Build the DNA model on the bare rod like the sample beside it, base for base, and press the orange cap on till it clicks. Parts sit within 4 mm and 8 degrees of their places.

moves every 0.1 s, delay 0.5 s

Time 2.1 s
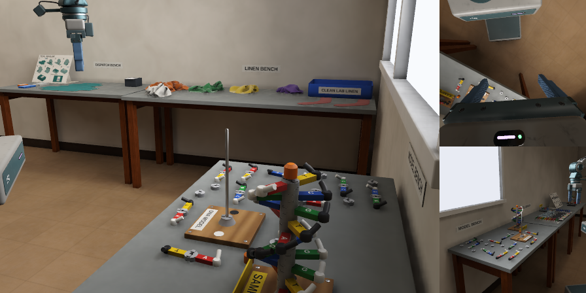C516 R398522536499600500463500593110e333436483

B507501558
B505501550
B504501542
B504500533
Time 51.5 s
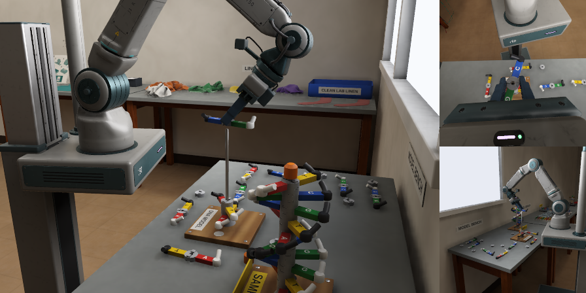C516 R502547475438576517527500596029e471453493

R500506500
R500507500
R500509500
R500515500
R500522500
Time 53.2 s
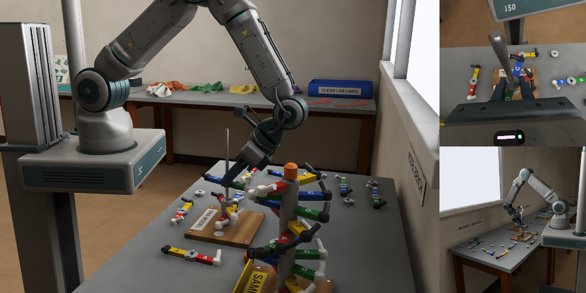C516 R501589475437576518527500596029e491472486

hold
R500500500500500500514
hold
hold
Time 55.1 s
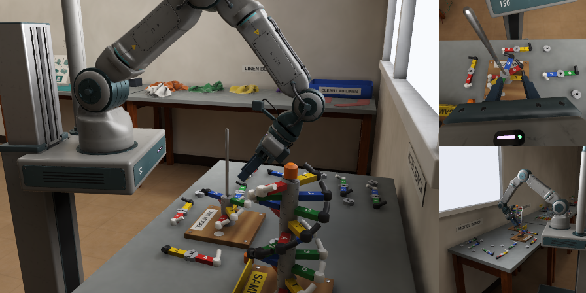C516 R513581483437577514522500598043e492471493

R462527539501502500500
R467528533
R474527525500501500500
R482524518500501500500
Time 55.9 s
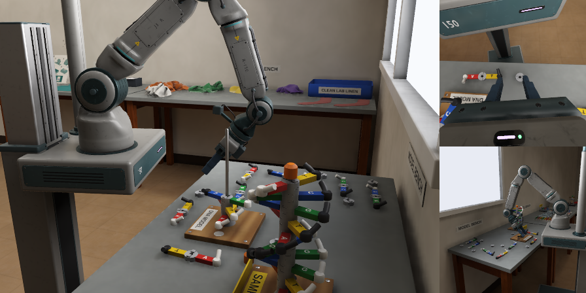C516 R485595521437576514522500598043e492468508

hold
hold
hold
R500513500
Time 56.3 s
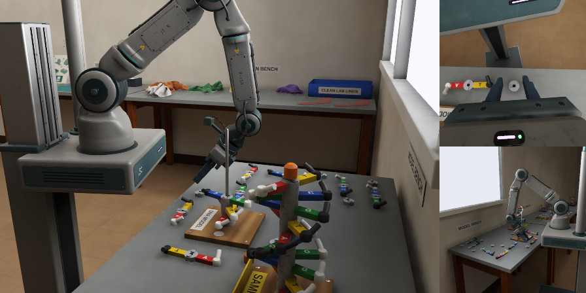C516 R481602525437576514523500597043e495473509

R500525500
R501527500
R500520499
R500511499
hold
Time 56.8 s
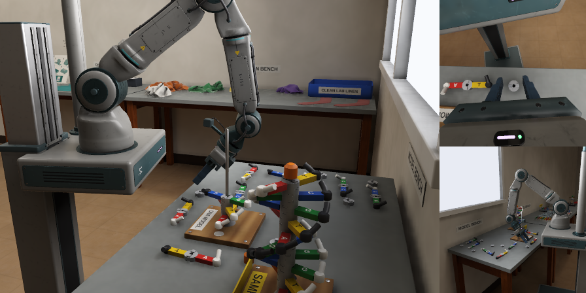C516 R481605525437576515523500597043e497474509

hold
R500500500500500500460
R500500500500500500460
R500500500500500500471
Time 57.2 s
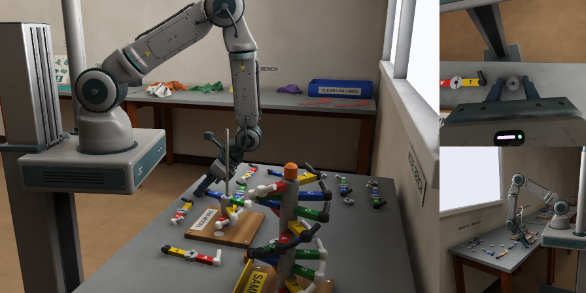C516 R481613525437576515523500597043e502482509

hold
hold
hold
hold
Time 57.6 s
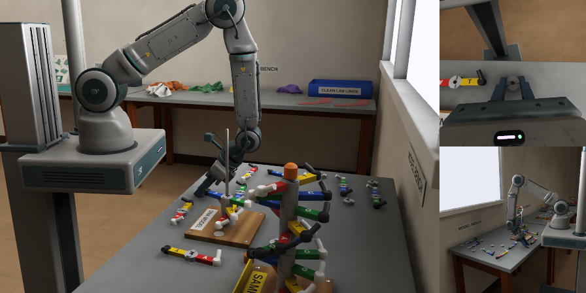C516 R481613525437576514523500597029e502482509

hold
R500488500
R500475498
R501461491
R503452483
R505446476500499500500
R506445471500498501500
R506445468
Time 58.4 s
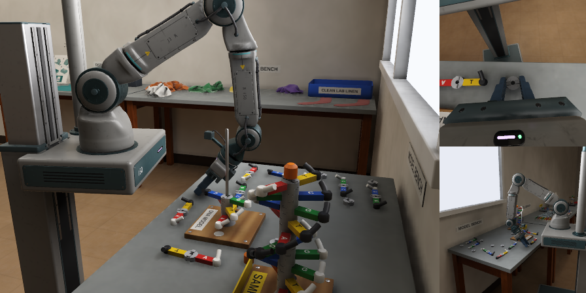C516 R481608525437576514523500597029e499477509

R507445465500499501500
R508446463500498500500
R508447463
R511450461499498501500
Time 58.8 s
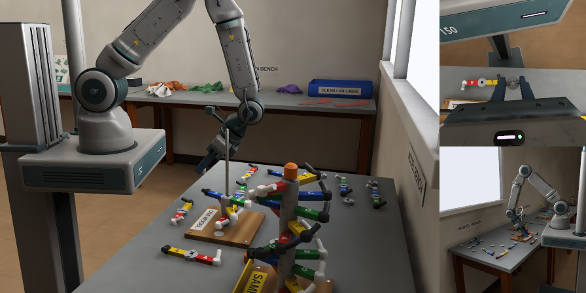C516 R483587515437577514521500598029e484461505

R514454458
R518462457500498501500
R522472459
R523486465500498501500
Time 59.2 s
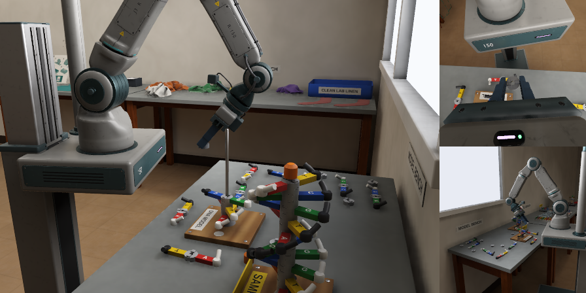C516 R487564500438577513520499598029e469450502

R523496473
R517502483499498500500
R511503490
R505502495
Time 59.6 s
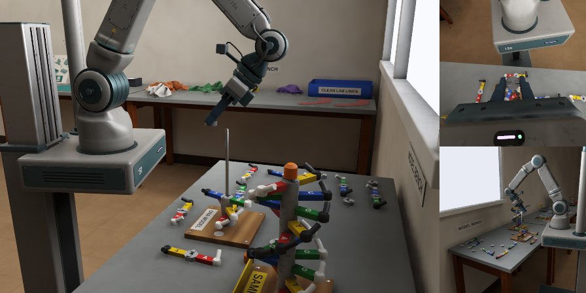C516 R494548483437577511517500598029e465448498

hold
hold
hold
hold
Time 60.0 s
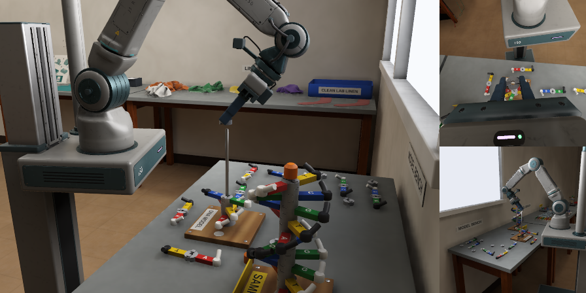C516 R501547475436576509515500599029e471452495

R499501500
R498503500
R498505500
R499506500
R499507500
R500510500
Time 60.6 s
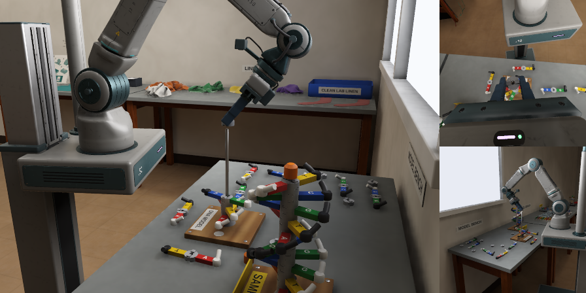C516 R502548474436577509515500599029e471453495

R500518500
R500527500
R500540500
R500551500
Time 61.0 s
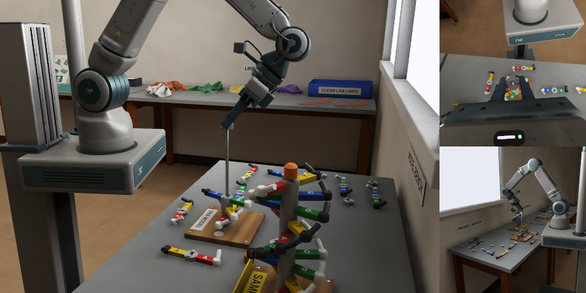C516 R501550474436576509515500599029e472453494

R500556500
R500555500
R500547500
R500538500
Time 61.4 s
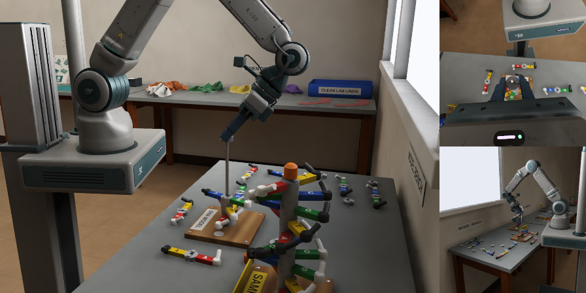C516 R501561474436576509515500599029e477457493

R500527500
R500517500
R500508500501500500500
hold
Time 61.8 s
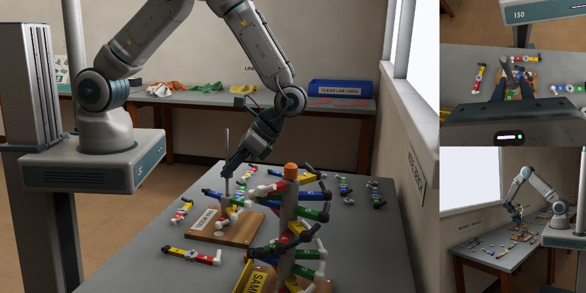C516 R501584474436576509515500599029e489469489

R500500500
hold
R500500501500500500514
hold
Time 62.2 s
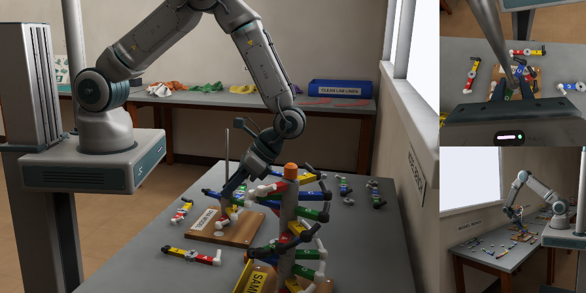C516 R501593474436576510515500599029e493474487

R500500500
hold
hold
R507489500
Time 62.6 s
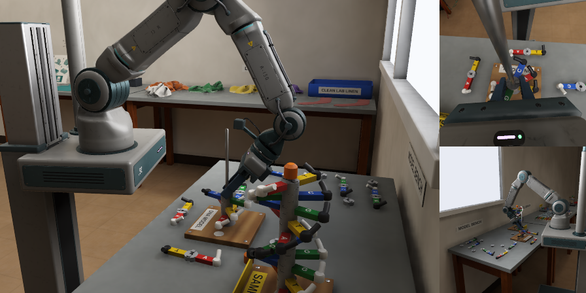C516 R501593474436576510515500599042e493474487

R515478501
R526474508499502500500
R536478517499504500500
R544486531500505500500
R546495544501507501500
R540502554500509501500
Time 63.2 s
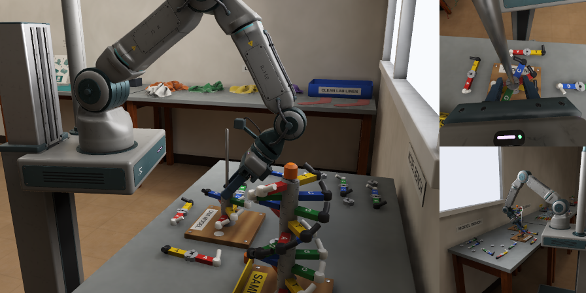C516 R503590474436576510515500599043e492473488

R533506560500510500500
R527508563500510499500
R525510564501510499500
R524512565501510500500
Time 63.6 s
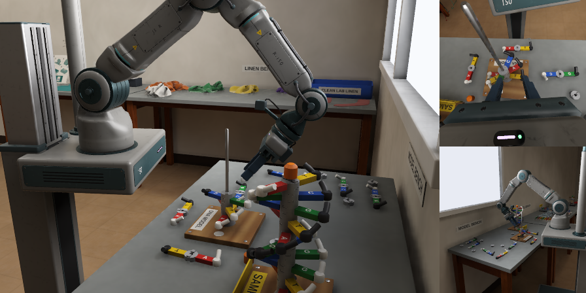C516 R519582484437576513521500598043e496476493

R524514564500510500500
R524516563500509499500
R524518562500509499500
R523520559501509500500
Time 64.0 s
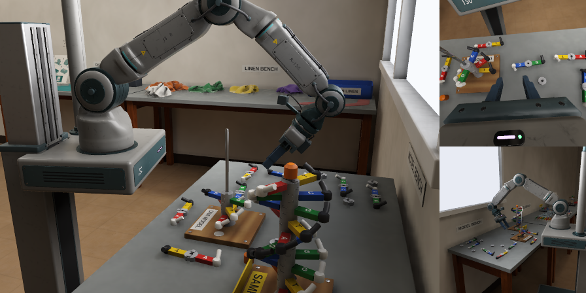C516 R533584510439576522535501594043e502483503

R521521555501509500500
R517520544500508499500
R513519533500506499500
R509516520
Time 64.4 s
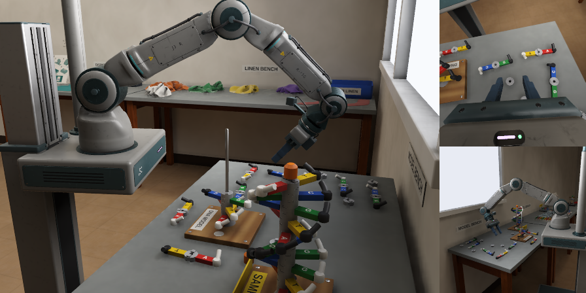C516 R543590537443576530547501588043e508493513

R505512510
R502506503500501499500
R500502501
hold
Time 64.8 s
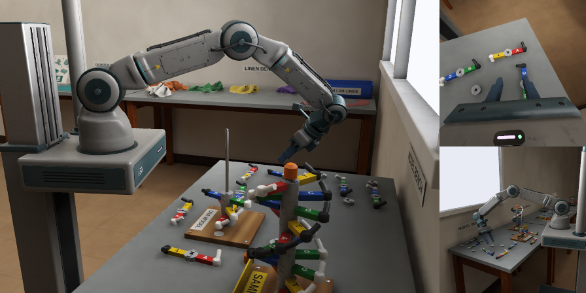C516 R551599558446576536557501582043e512505522

hold
hold
R500513499
R500525500
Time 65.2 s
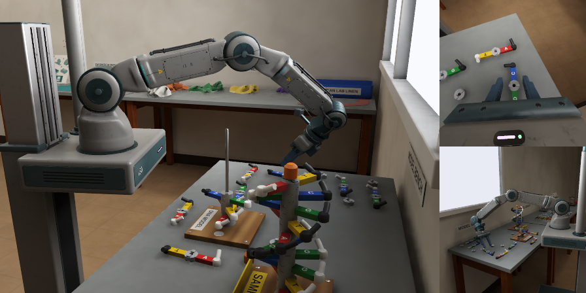C516 R553603563448576538559500581043e512509523

R500527500
R500520500
R499511500
R500504500
hold
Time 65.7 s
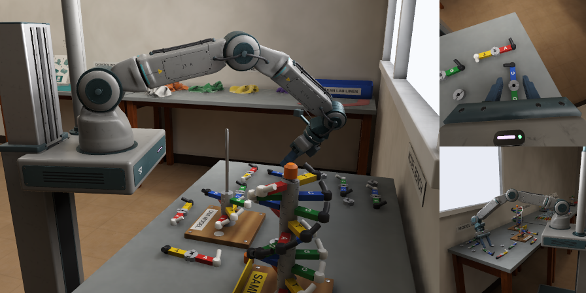C516 R553606562448576538559500581043e513513523

R500500500500500500460
R500500500500500500460
R500500500500500500460
hold
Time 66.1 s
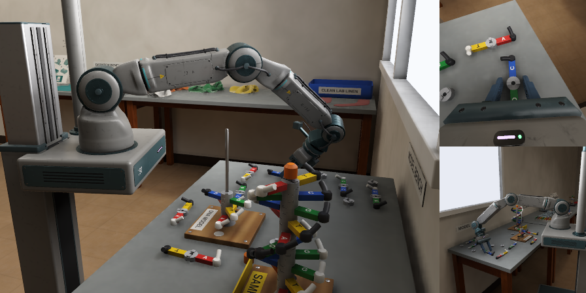C516 R553614563448576538559500581043e514517523

hold
R500500499500500500471
hold
hold
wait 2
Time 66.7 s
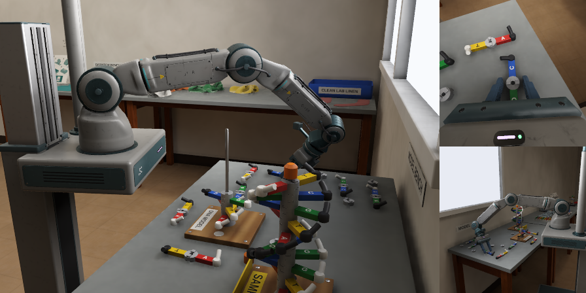C516 R553614563448576538559500581029e514517523

hold
R499488499
R497474495
R491462484501497500500
R484457472501494501500
R479455462500492501500
R476456457499491500500
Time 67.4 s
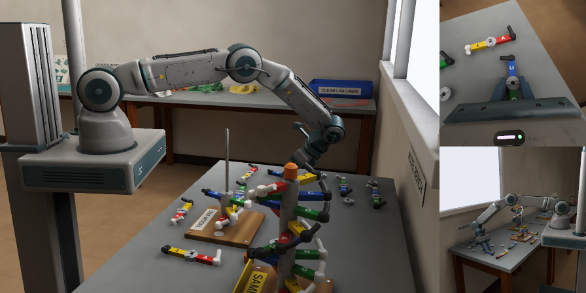C516 R553612562448576538559500581029e514516523

R474458453500491500500
R473459451500490501500
R473461450500490501500
R473462451499490501500
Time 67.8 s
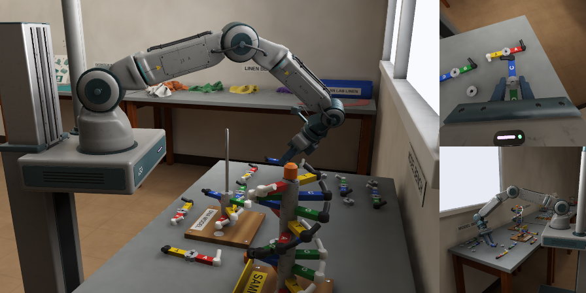C516 R547595552445576535553500585029e510498518

R472462450499490501500
R472463450500490501500
R472464449500490501500
R472464449500489501500
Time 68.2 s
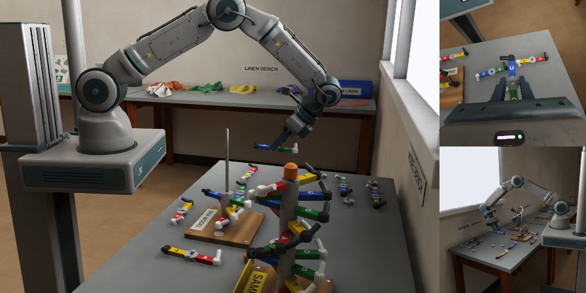C516 R536578532441576527541499591029e500479510

R472464449500489500500
R471466449499490500500
R470472450499490501500
R471481453500491501500
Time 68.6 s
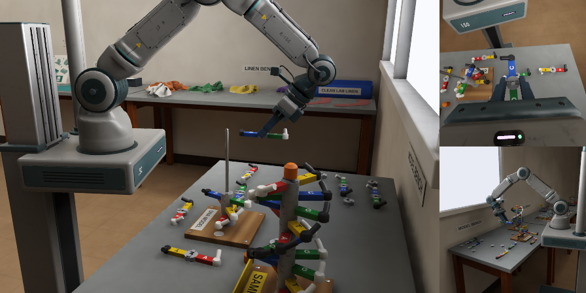C516 R524562511438576518528500596029e489466503

R475491460500492501500
R479499468500493500500
R485503478
R491503487499497500500
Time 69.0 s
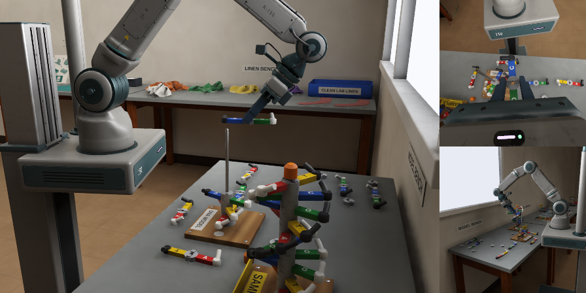C516 R512548490436576509513500599029e477456499

R496502494
hold
hold
hold
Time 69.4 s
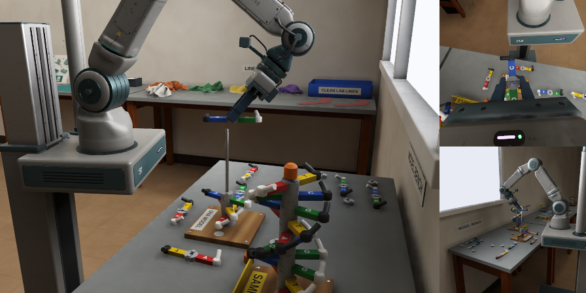C516 R503547476436576503504499600029e471452495

hold
R499502500
R498504499
R498505499
R499506500
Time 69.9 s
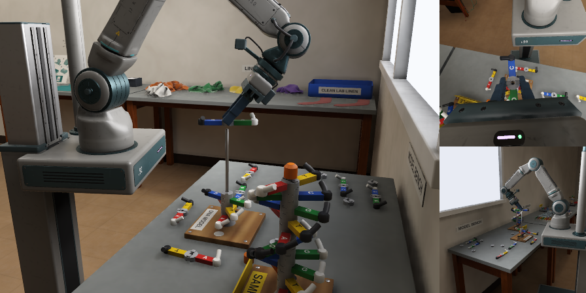C516 R502547474435576501502500600029e470452495

R500507500
R500509500
R500516500
R500526500
R500538500
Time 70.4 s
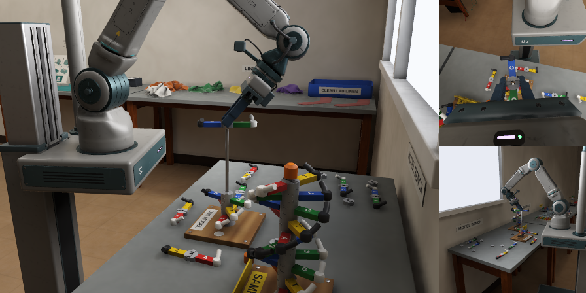C516 R501549474435576501502500600029e471452495

R500548500
R500552500
R500551500
R500545500
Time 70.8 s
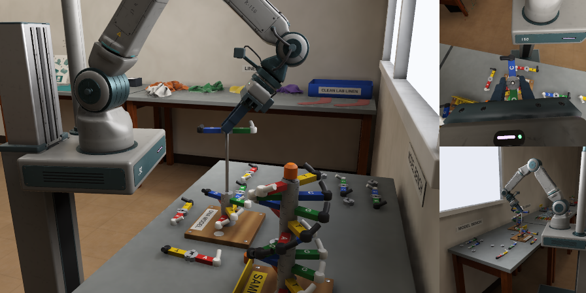C516 R501555474435576501502500600029e474455494

R500536500
R500525500
R500515500
R500507500
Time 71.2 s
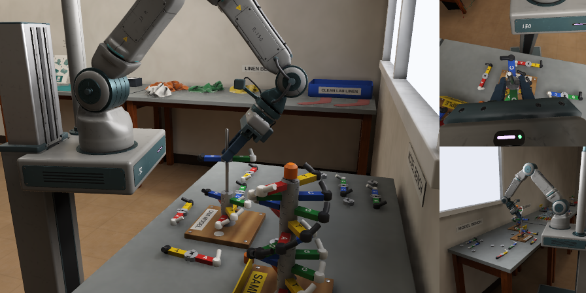C516 R501575474435576501503500600029e485465491

hold
R500500500
hold
R500500500501500500514
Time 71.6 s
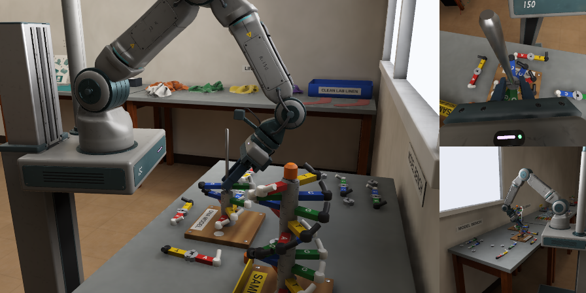C516 R501589474435576501503500600029e491472489

hold
hold
hold
hold
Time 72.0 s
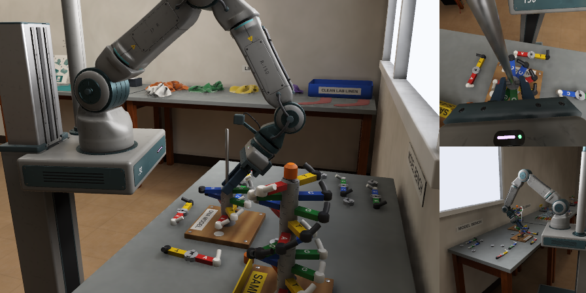C516 R501590474435576501503500600029e492472489

hold
R506489500
R513478502
R524471508499498498500
R532471517499496497500
R537479532500493496500
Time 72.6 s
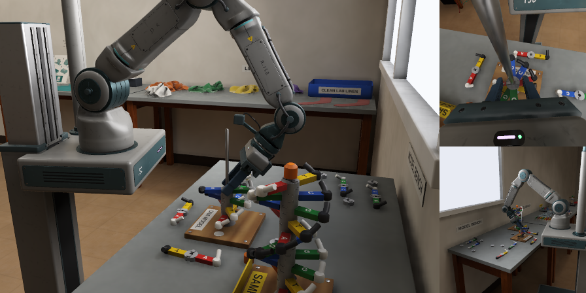C516 R501590474435576502503499600043e491472489

R536491544501491495500
R531505553501490494500
R526516557500491494500
R521525558501491494500
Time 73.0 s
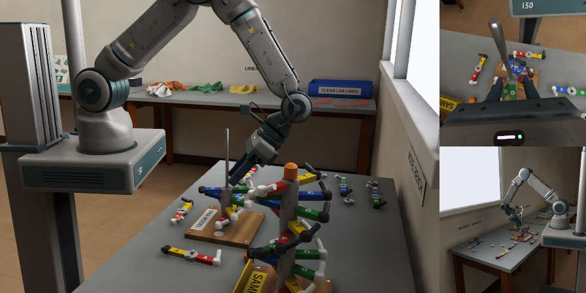C516 R508581476437578500501500600043e489468492

R519529557501491494500
R516533552501492495500
R514534545502494495500
R511533534502495496500
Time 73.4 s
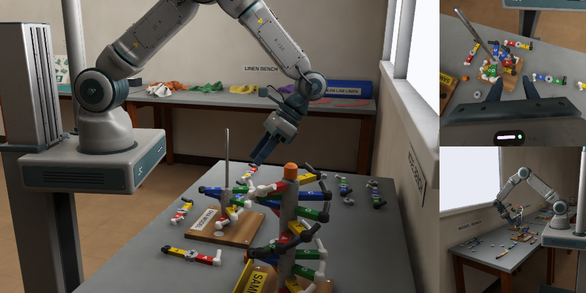C516 R523579496443582493488500599043e493470503

R508528524501496497500
R504521514
R502514507
R501507501
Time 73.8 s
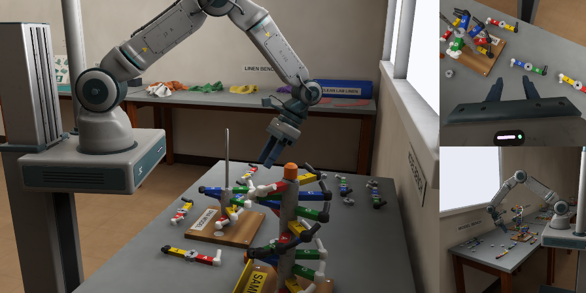C516 R530592519451586487476500597043e500479515

hold
hold
hold
hold
